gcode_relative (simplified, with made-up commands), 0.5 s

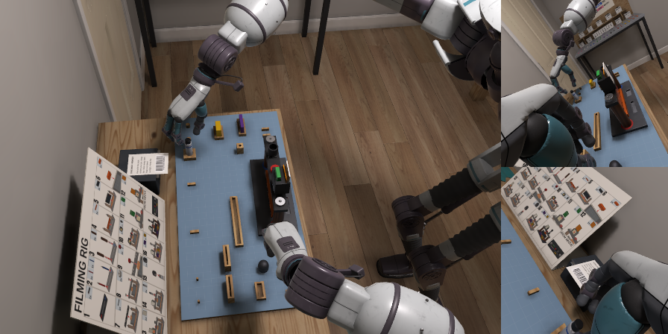R 873 -181 111, 6 4 -100, 87 49 7, 37, tips 21 29 153, 34 87 154, 9 87 155. L 686 279 193, 6 -20 -98, -25 94 -21, 10, tips 22 -43 153, 33 -73 155, 9 -73 154. Base. Camera 828 760 1167, -9 -60 -79, -99 13 1

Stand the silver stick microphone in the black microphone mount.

T1 G91 G1 X0.5 Y0.2 Z-0.4 A0.0 B0.0 C0.0 S37.6
T1 M100 (middle) 0.0 -1.6 0.0
T2 G91 G1 X0.8 Y3.6 Z-1.7 A-0.1 B-0.5 C-1.0 S10.0
